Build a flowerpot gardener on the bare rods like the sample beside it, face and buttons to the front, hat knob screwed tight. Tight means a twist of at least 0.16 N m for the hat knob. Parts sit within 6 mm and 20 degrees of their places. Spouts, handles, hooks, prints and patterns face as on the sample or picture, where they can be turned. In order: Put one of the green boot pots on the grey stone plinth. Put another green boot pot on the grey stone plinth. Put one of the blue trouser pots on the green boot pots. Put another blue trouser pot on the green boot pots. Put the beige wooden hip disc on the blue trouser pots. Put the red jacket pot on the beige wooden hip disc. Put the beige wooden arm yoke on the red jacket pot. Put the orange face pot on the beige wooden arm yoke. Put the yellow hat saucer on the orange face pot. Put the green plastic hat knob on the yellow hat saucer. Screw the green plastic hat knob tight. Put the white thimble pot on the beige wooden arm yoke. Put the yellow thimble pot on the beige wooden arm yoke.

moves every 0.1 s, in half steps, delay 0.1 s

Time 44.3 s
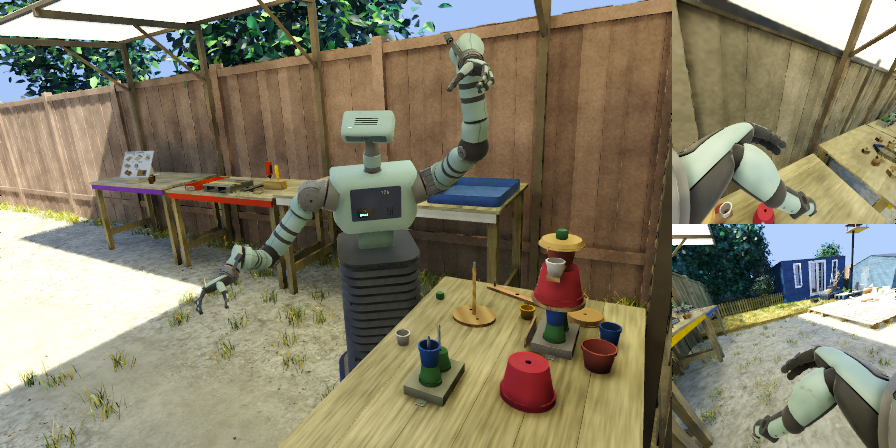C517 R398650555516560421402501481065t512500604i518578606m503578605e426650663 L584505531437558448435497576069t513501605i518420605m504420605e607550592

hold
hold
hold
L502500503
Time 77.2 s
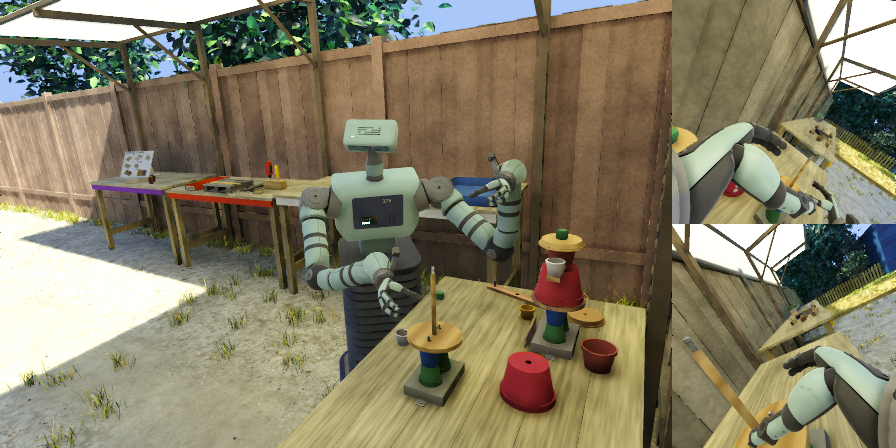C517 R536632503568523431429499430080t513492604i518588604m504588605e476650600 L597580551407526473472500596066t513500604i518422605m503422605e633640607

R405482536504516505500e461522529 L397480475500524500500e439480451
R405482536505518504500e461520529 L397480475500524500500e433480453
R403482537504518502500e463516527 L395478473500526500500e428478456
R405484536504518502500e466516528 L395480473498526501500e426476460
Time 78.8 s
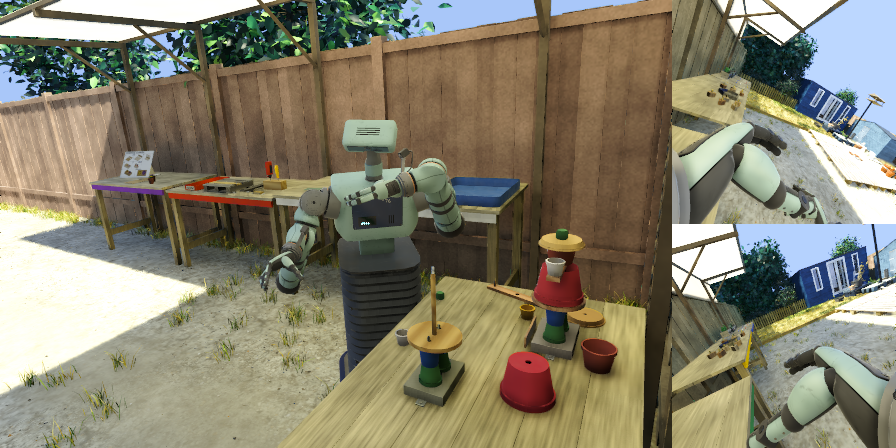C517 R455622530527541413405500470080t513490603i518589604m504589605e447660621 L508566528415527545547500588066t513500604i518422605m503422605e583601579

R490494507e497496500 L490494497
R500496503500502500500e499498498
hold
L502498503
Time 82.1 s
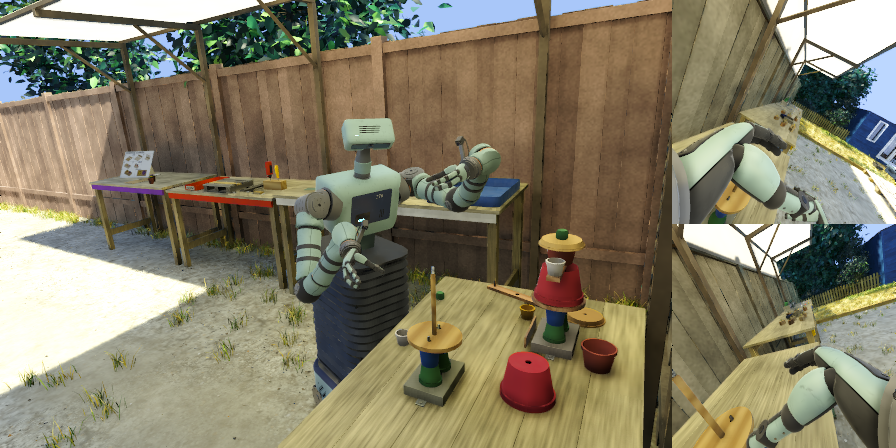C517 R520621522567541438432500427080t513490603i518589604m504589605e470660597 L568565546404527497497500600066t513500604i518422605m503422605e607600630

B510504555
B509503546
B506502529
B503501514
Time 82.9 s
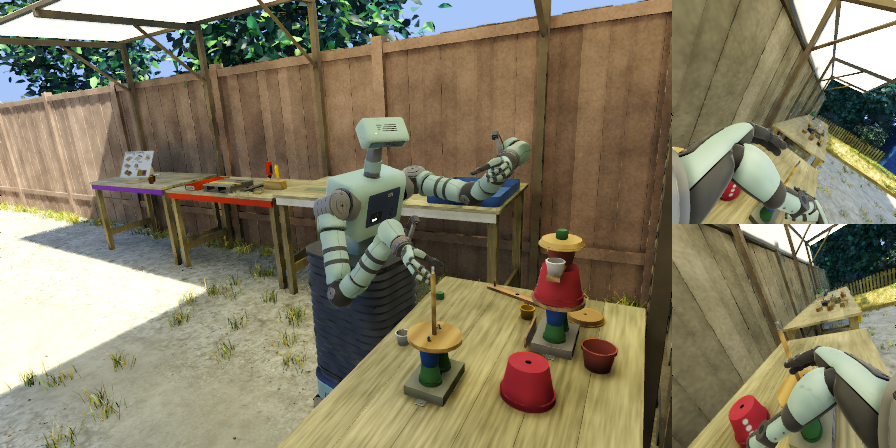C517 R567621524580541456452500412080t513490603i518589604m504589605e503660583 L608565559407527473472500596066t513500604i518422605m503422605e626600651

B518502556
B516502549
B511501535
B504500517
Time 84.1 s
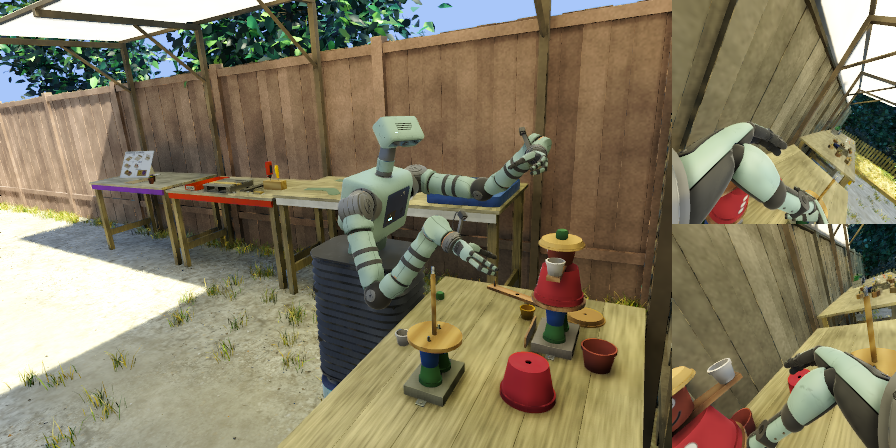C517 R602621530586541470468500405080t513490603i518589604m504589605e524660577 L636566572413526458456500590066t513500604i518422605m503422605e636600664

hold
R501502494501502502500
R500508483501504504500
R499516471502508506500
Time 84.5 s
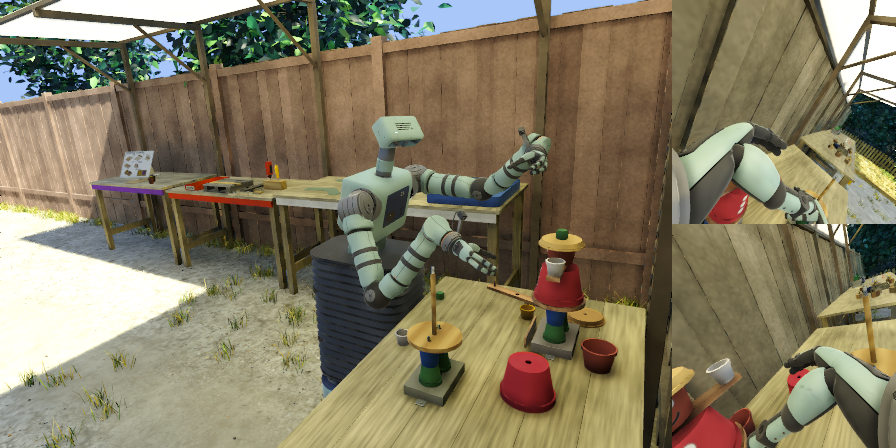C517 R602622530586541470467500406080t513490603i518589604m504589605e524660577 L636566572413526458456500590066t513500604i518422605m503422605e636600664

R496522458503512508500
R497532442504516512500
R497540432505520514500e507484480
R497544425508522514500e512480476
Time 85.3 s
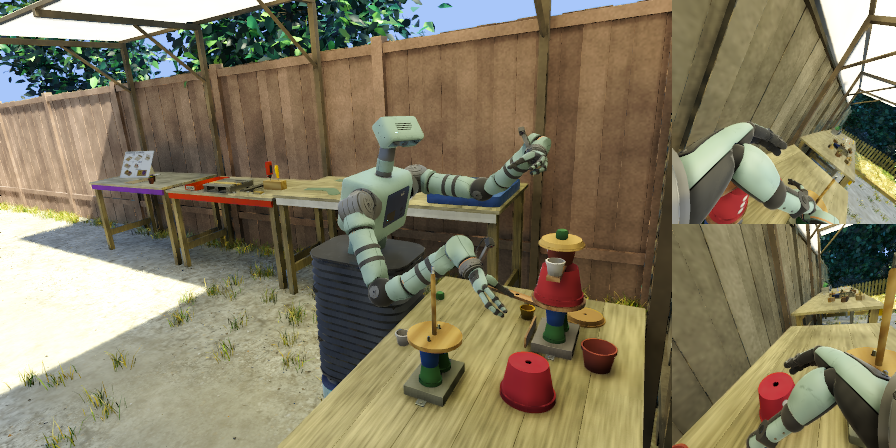C517 R601641499566560455444500417080t513490603i518589604m504589605e530652569 L636566572413526458456500590066t513500604i518422605m503422605e636600664

R496542428510520513500
R498534440508518511500
R499526451506514508500
R498518467504510505500
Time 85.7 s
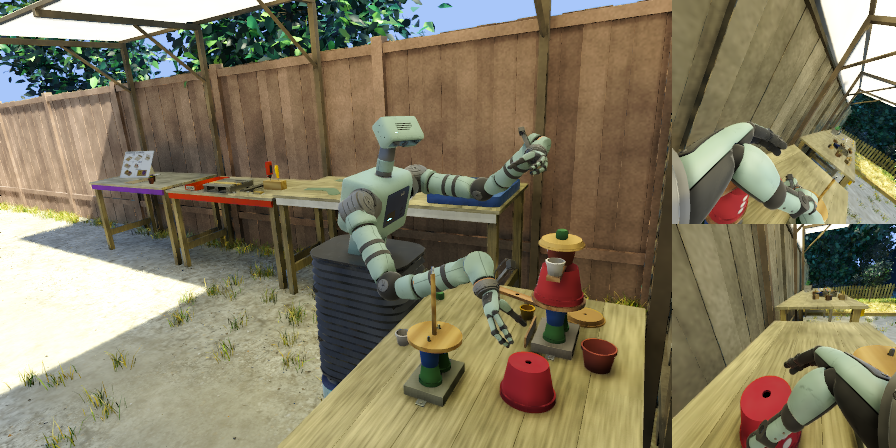C517 R601650485555568451433500425080t513490603i518589604m504589605e536647566 L636566572413526458456500590066t513500604i518422605m503422605e636600664

R497510480502506503500
R498502491
hold
hold
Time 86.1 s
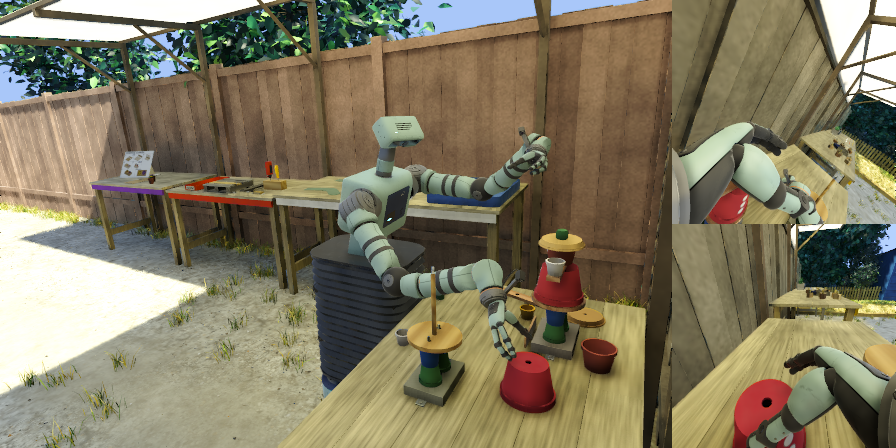C517 R600653479550571450430500429080t513490603i518589604m504589605e539643564 L636566572413526458456500590066t513500604i518422605m503422605e636600664

hold
hold
R501496504
R502496506
R502494506
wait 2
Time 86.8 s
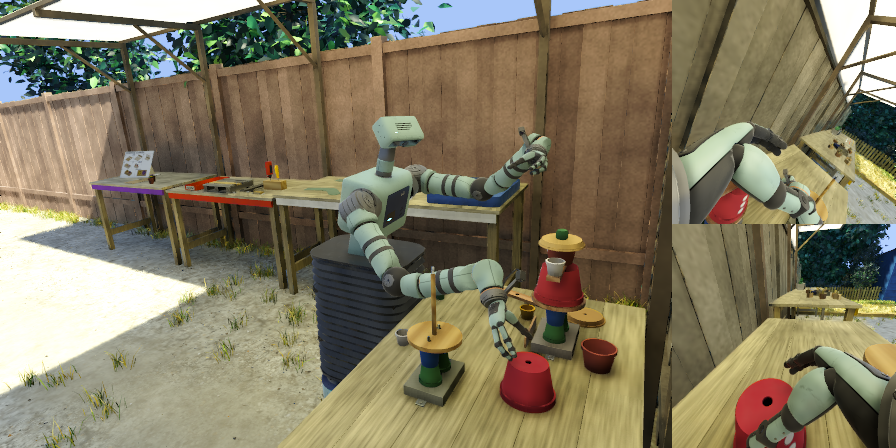C517 R601653480550571450430500429080t513490603i518589604m504589605e539643564 L636566572413526458456500590066t513500604i518422605m503422605e636600664

hold
Rt500499500i500501500
Rt500495498i500506497m500504499
Rt499488494i500514493m500511495
Rt500484489i500518488m500516490
Rt499486489i500517488m500516488
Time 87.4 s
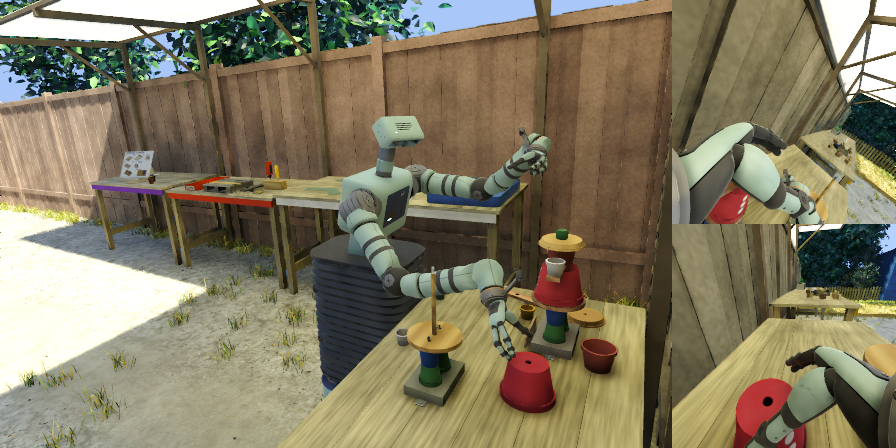C517 R601653480550571450430500429080t512478598i518601599m504599600e539643564 L636566572413526458456500590066t513500604i518422605m503422605e636600664

Rt498491492i500510491m500511491
Ri500504495
Rt502498498i500501498
Rm500501499
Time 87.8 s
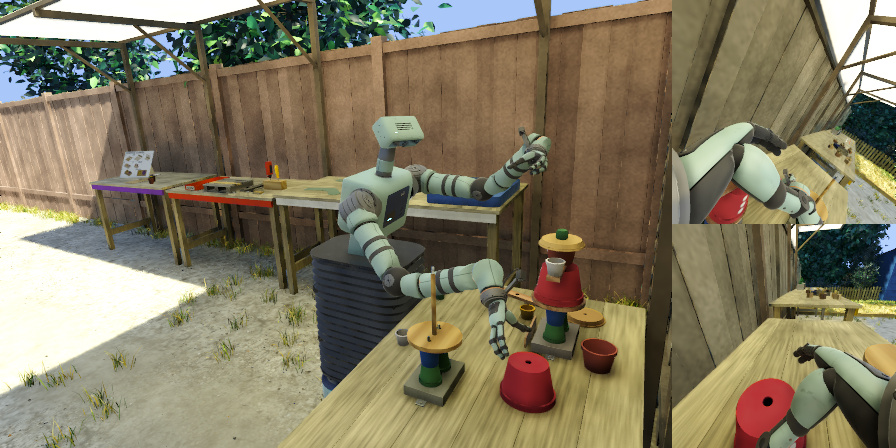C517 R601653480550571450430500429080t511470590i518610590m504610591e539643564 L636566572413526458456500590066t513500604i518422605m503422605e636600664

R501500502t502504503i500496504m500495504
R502506499t500504504
R505514496t500504504i500495504m500495504
R507524492i500496502m500497502
R508534491t500501501e510486493
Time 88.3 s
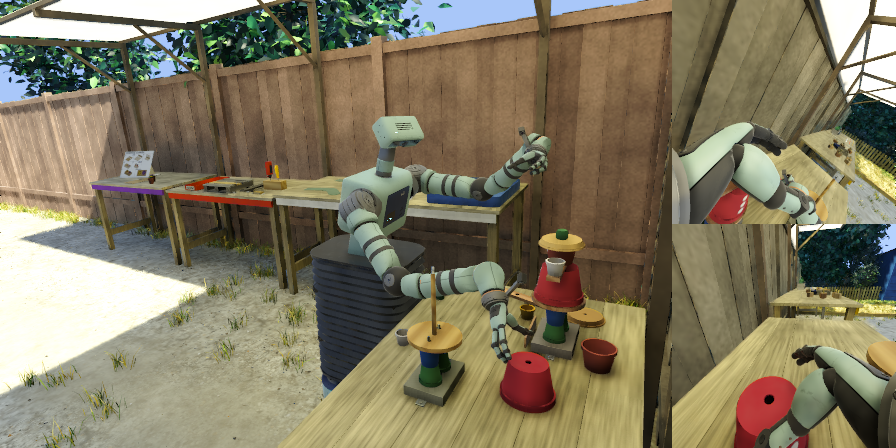C517 R602656478550571450430500429080t513474594i518605594m504605595e540643564 L636566572413526458456500590066t513500604i518422605m503422605e636600664

R510536493t500499499e511486494
R506530495t500501500i500497502m500498501e513488498
R503520498i500502499m500501500e513492498
R502510499t500502501i500501500m500499500e510492497
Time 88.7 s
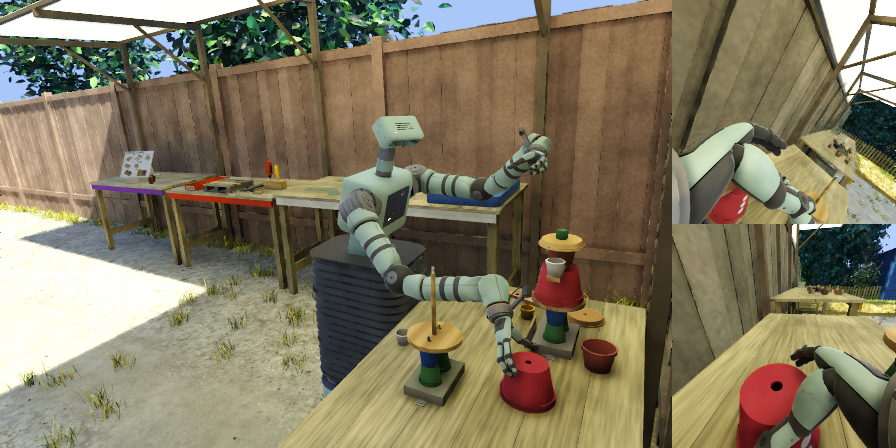C517 R604664476550571450430500429080t513474594i518603595m504604596e541641563 L636566572413526458456500590066t513500604i518422605m503422605e636600664

Rt500505503i500498501m500498501
R498496504500500500500t500507504i500496502m500497501
Rt500498499i500501500m500501500
Rt500496498i500502499
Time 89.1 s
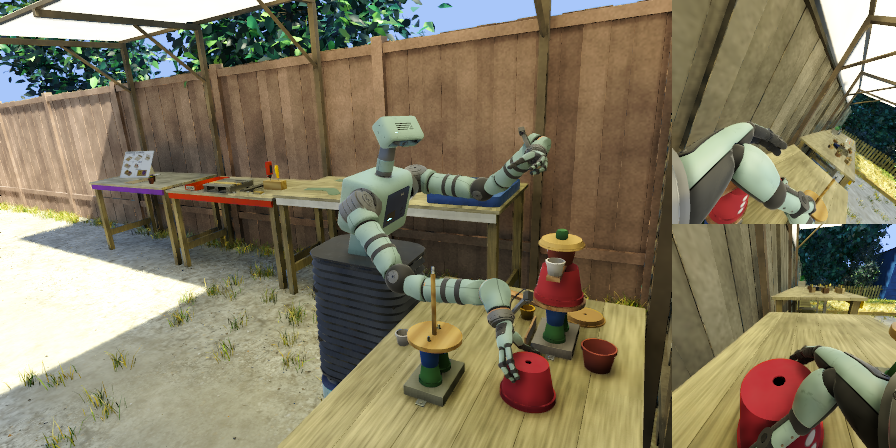C517 R604666476550571450430500429080t513480597i518601596m504602597e541641563 L636566572413526458456500590066t513500604i518422605m503422605e636600664

Rt500499500i500498502m500497503
Rt500503502i500495503
Rm500495503
Rt500504502i500496503m500495503
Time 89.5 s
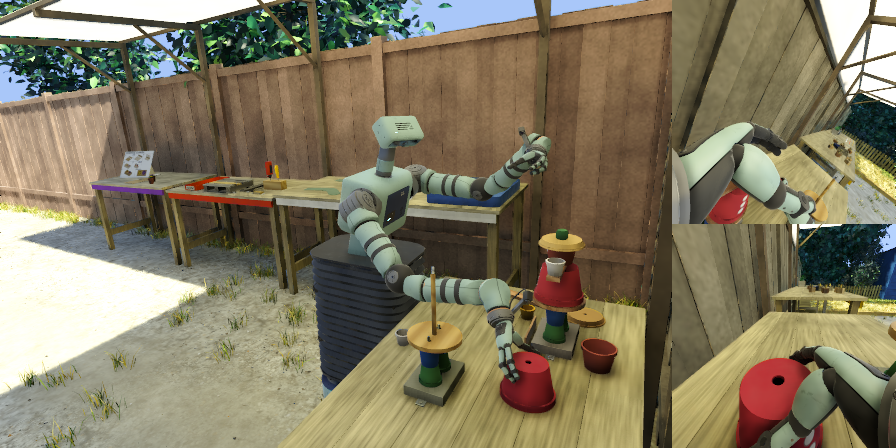C517 R604666476550571450430500429080t513478597i518600597m504600599e541641563 L636566572413526458456500590066t513500604i518422605m503422605e636600664

Ri500497503m500495503
Rt500502502i500496503m500495503
Rt500502502i500493504m500495503
Rt500502502i500492504m500495503
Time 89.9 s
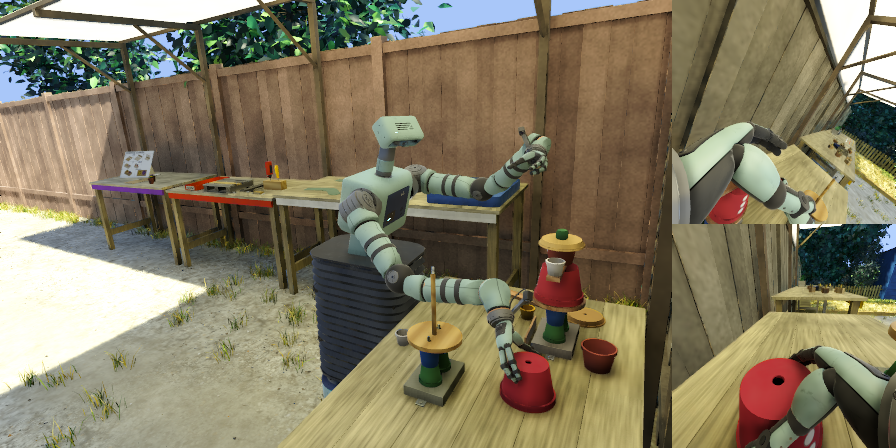C517 R604666476550571450430500429080t513482599i518595601m504594603e541641563 L636566572413526458456500590066t513500604i518422605m503422605e636600664

Rt500503501i500497501m500495502
Rt500506503m500494501
Rt500504502m500495500
Rt500501500m500495500
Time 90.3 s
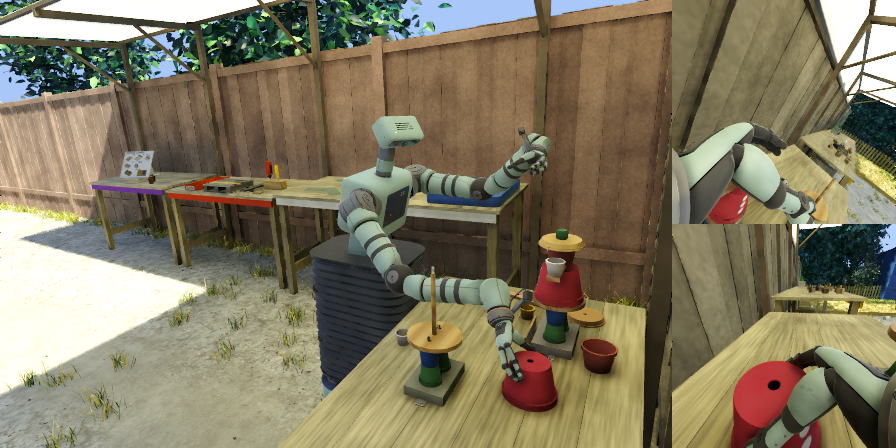C517 R604666476550571450430500429080t513484601i518591603m504588605e541641563 L636566572413526458456500590066t513500604i518422605m503422605e636600664

Rt500512504i500493503m500498501
Rt500523505i499486504m500495501
Rt500533505i499480504m500491501
Rm500489500
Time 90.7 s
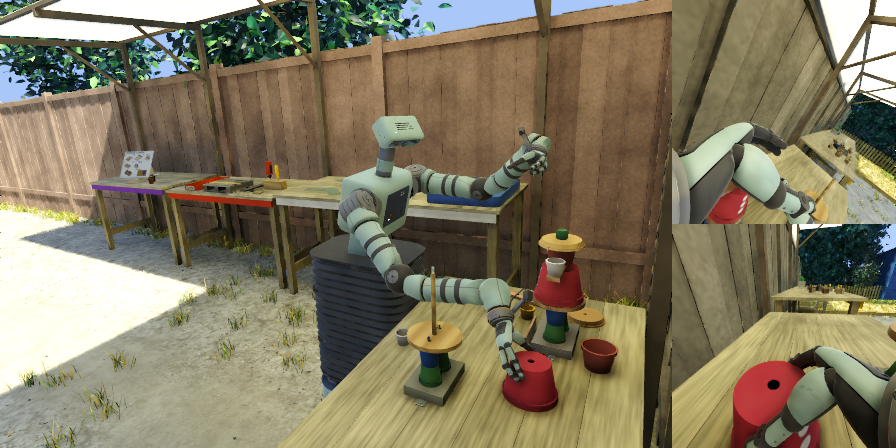C517 R604666476550571450430500429080t513487602i518588604m504588606e541641563 L636566572413526458456500590066t513500604i518422605m503422605e636600664

R500492503
R500482503m500488501
R497464500
R492444499500496500500
R485426496500490500500t500527503
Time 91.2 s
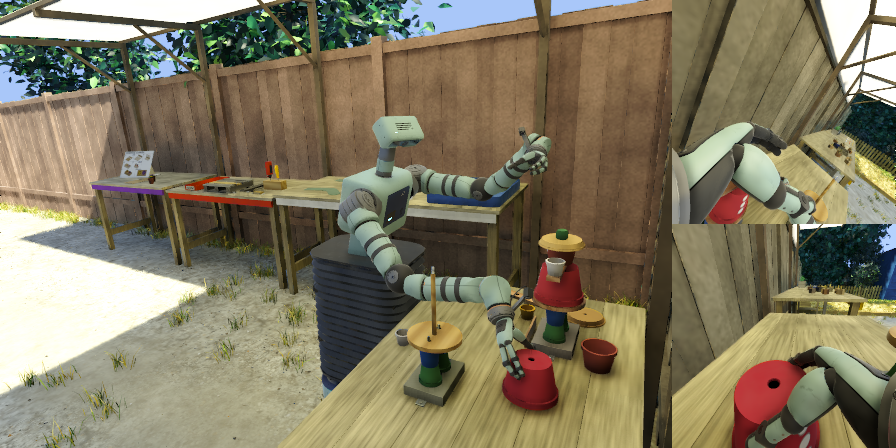C517 R604663476550571450430500429080t513489603i518589604m503589605e541640563 L636566572413526458456500590066t513500604i518422605m503422605e636600664

R476412491500486500500
R470402487500482500500e474474472
R469398485501480502500e473466467
R468396484501478502500e477460469
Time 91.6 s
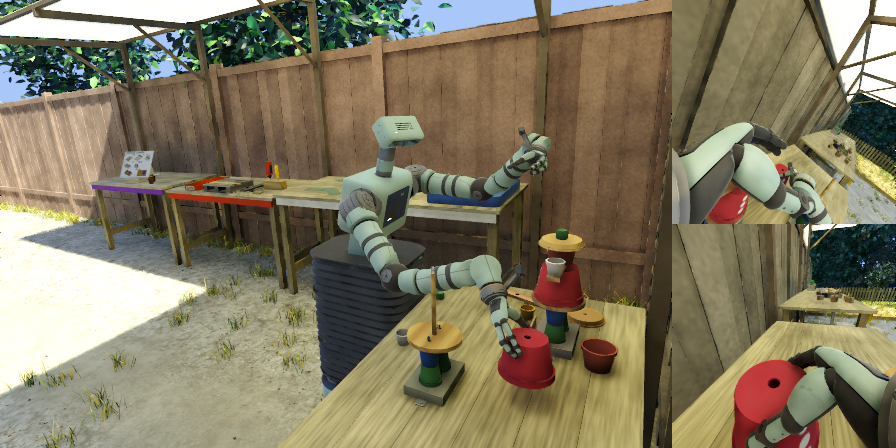C517 R599642473556571457439500421080t513489603i518589604m503589605e535635557 L636566572413526458456500590066t513500604i518422605m503422605e636600664

R468394484500478500500e481456471
R466394485500478500500t499526503i500479504m500486501e484450472
R466394485500478500500e489444471
R465394486498480501500
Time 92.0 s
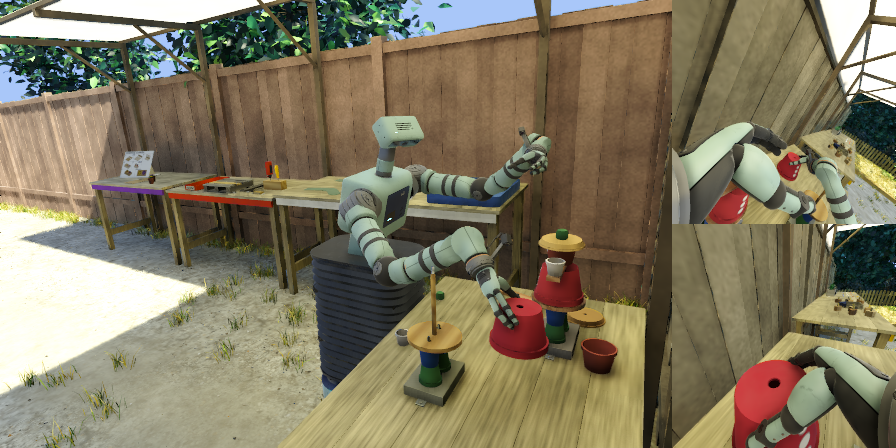C517 R592620469562572468453501412080t513489603i518589604m503589605e531625550 L636566572413526458456500590066t513500604i518422605m503422605e636600664

R462396489498480501500
R458398497500478500500
R453400507500478500500
R447406519500480500500
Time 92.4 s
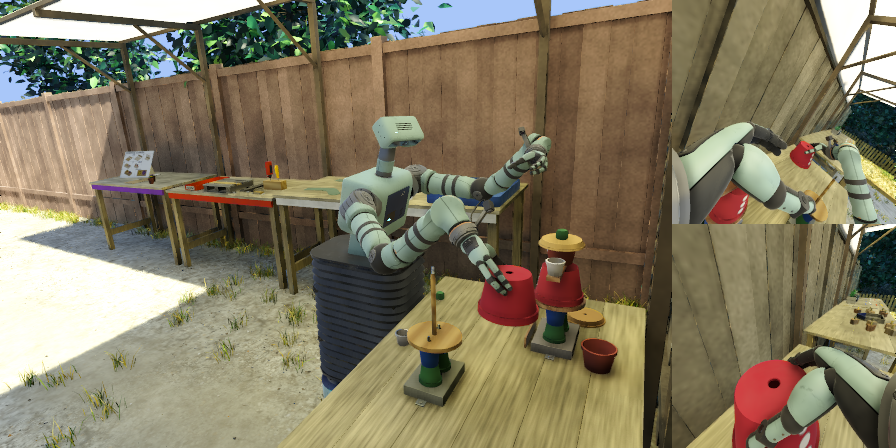C517 R585601467565572477466500406080t513489603i518589604m503589605e529616547 L636566572413526458456500590066t513500604i518422605m503422605e636600664

R438416534500480500500
R432434550500482500500
R432454566499486498500e459512498
R430470574499490498500
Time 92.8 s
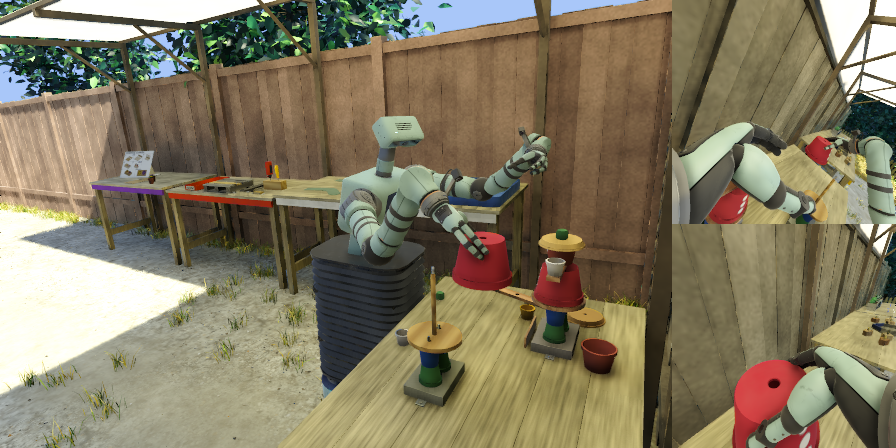C517 R570583475568572488482500402080t513489603i518589604m503589605e521611545 L636566572413526458456500590066t513500604i518422605m503422605e636600664

R431480581502490499500t499525503m500485501
R435496578502492499500
R448522564502494499500
R465550543e477560519
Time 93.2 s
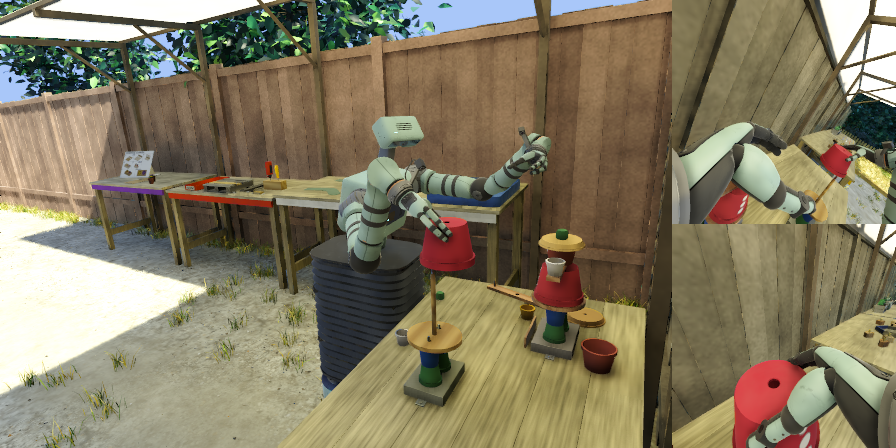C517 R555581491570570491488499401080t513489603i518589604m503589605e511619546 L636565572413526458456500590066t513500604i518422605m503422605e636600664

R485572521503498500500e499570526
R498580507e509572528
R500574503e509564528
R500558503e508548524
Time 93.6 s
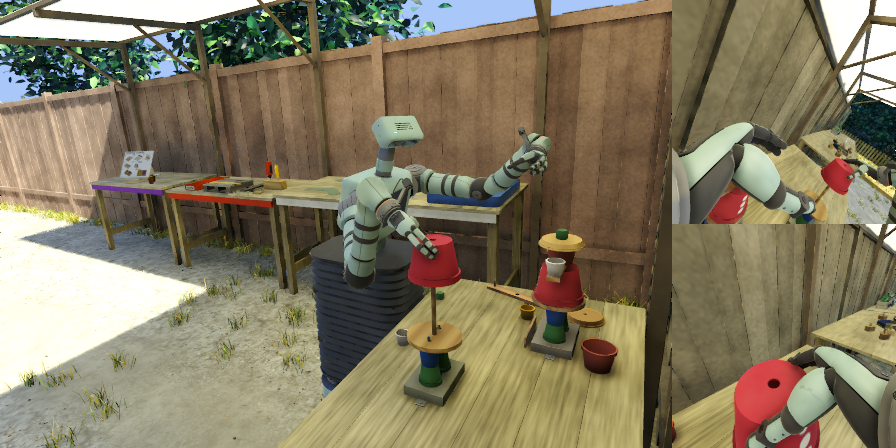C517 R552597494571570493490500400080t513489603i518589604m503589605e511634552 L636566572413526458456500590066t513500604i518422605m503422605e636600664

R499538506e507532520
R499520506
hold
R500498503
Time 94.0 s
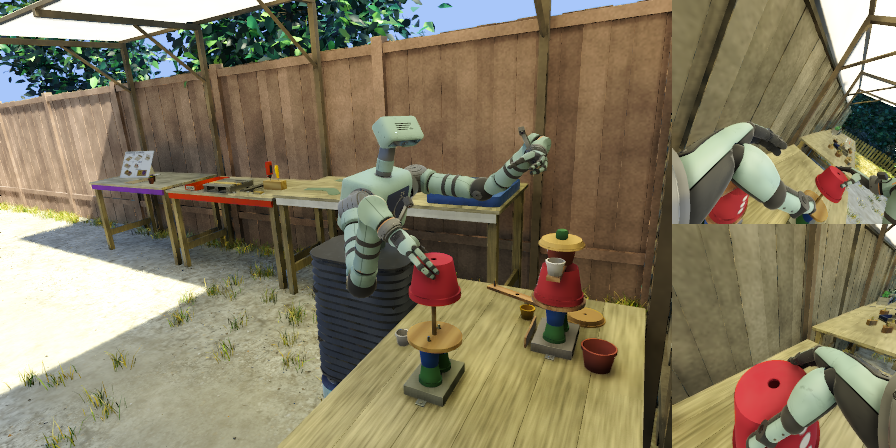C517 R552605495570571493490500401080t513489603i518589604m503589605e511638555 L636565572413526458456500590066t513500604i518422605m503422605e636600664

hold
Rt499524503i499479504m501485501
R497498502
R493504500
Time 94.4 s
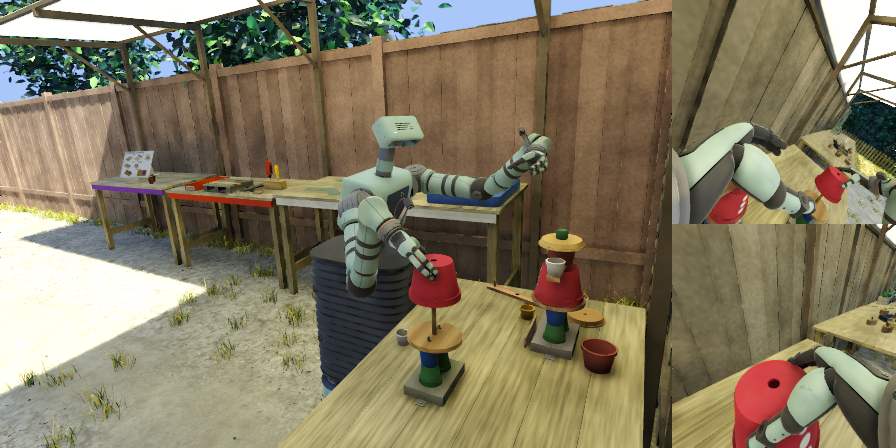C517 R552605494570571493490500401080t513489603i518589604m504589605e511638555 L636566572413526458456500590066t513500604i518422605m503422605e636600664

R492510499500500497500
R496512501
R498514501
R500514503
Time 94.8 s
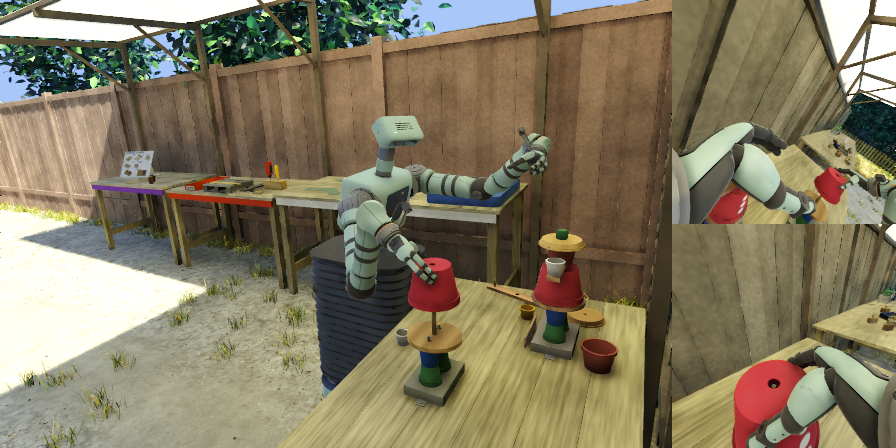C517 R551608494571570493490501401080t513489603i518589604m504589605e511640557 L636566572413526458456500590066t513500604i518422605m503422605e636600664

R499516506
R498516504
R500516503t500523503m500484501
R500520503
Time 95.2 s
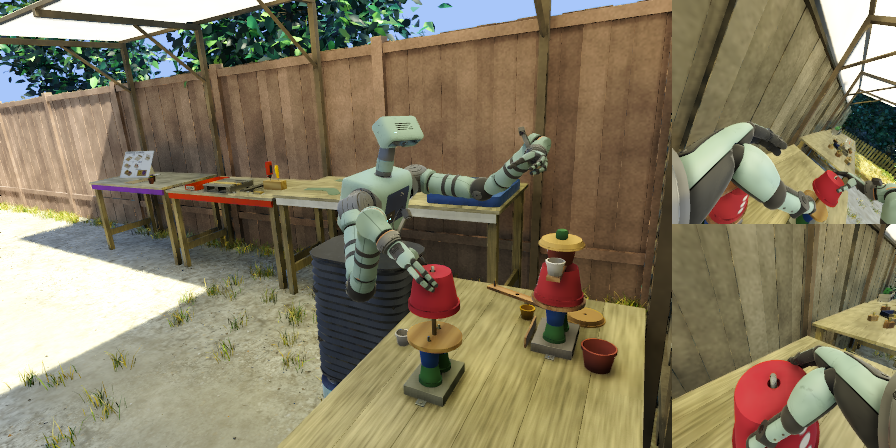C517 R551612494571570493490501401080t513489603i518589604m504589605e511644559 L636566572413526458456500590066t513500604i518422605m503422605e636600664

R500530503
R500542503e508530524
R498550504e509534528
R498550504e506530528
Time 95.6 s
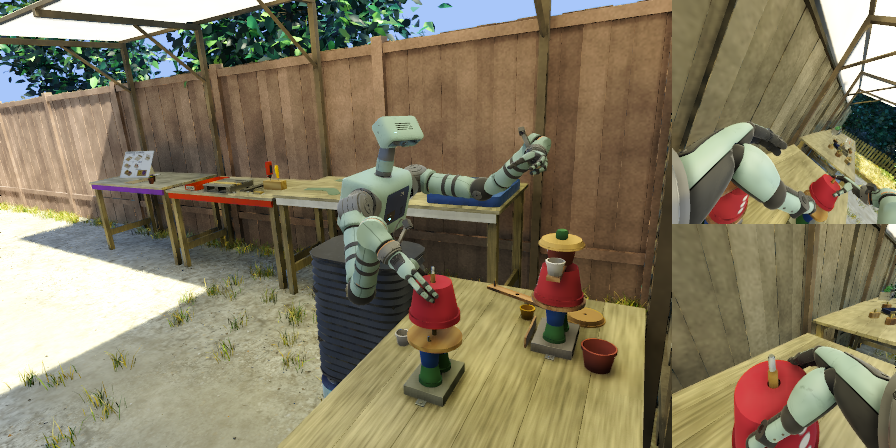C517 R551620493571570493490501401080t513489603i518589604m504589605e511649563 L636566572413526458456500590066t513500604i518422605m503422605e636600664

R501540504
R501528504
R500514503
R500504503
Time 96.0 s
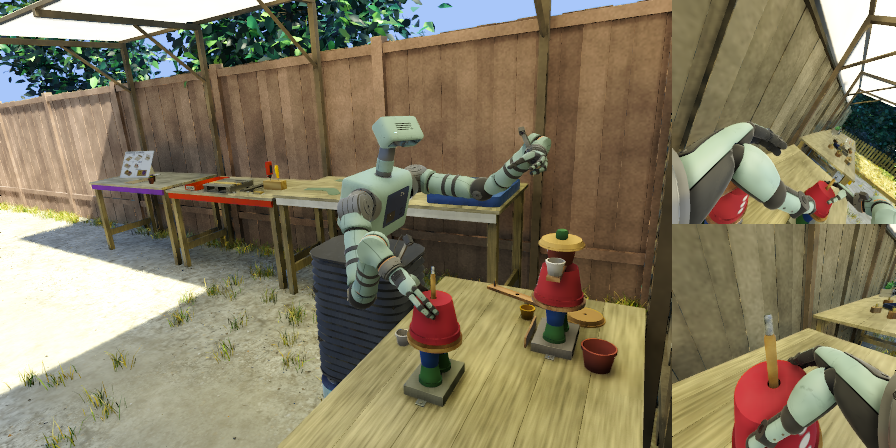C517 R551630494571570493490501401080t513489603i518589604m504589605e511654568 L636566572413526458456500590066t513500604i518422605m503422605e636600664

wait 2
Rt499512503i499488503m500491501
Rt500501500i500499500m500499500
Rt500499500i500501500m500501500
Ri500502499m500502499
Rt500499500i500502499m500502499
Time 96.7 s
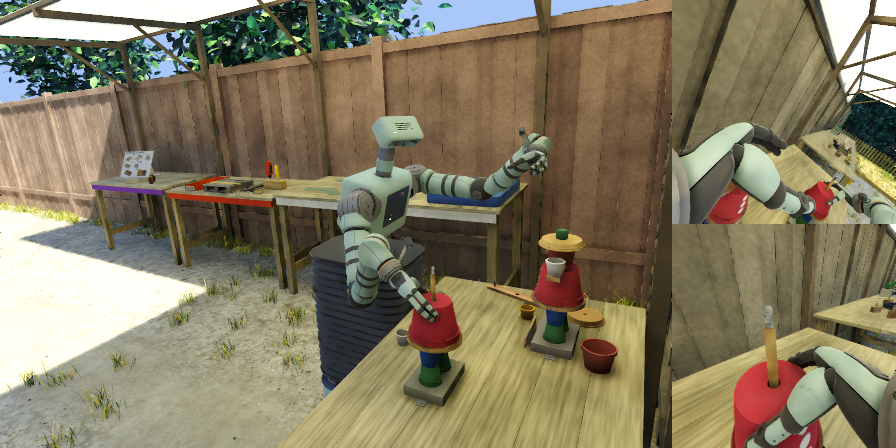C517 R551631494571570493490501401080t513485602i518591603m504590605e511655569 L636566572413526458456500590066t513500604i518422605m503422605e636600664

Ri500502499m500503499
Rt500495497i500508494m500508495
Rt502489493i499512491m500511493
Rt498492495i499509494m500508495
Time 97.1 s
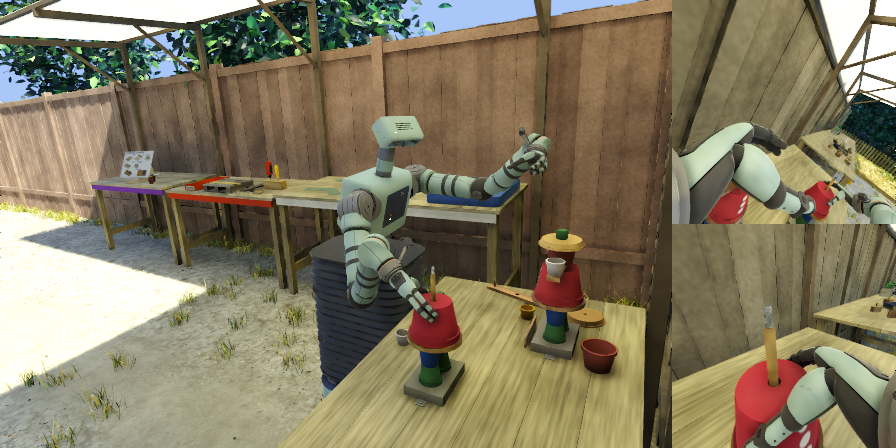C517 R551631494571570493490501401080t514483600i518596600m504596602e511655569 L636566572413526458456500590066t513500604i518422605m503422605e636600664

Rt497497497i500503498m500503498
Rt499501500i500498502
hold
Rt501501500
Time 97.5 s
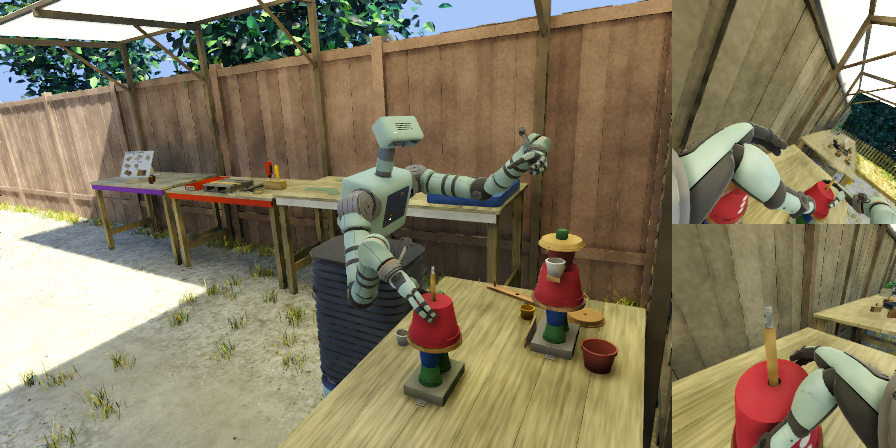C517 R551631494571570493490501401080t512477597i518601597m504601598e511655569 L636566572413526458456500590066t513500604i518422605m503422605e636600664

hold
hold
R491488504
R482478506
R473466507
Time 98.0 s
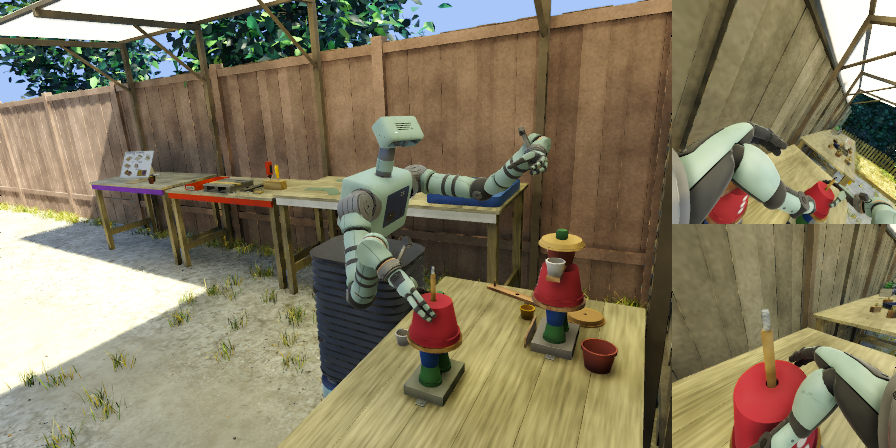C517 R550629494571570493490501401080t513478596i518600598m504601598e510654568 L636566572413526458456500590066t513500604i518422605m503422605e636600664

R468454507
R476438511499502496500
R491424514498504491500e500468470
R516416515498506487500e516466468
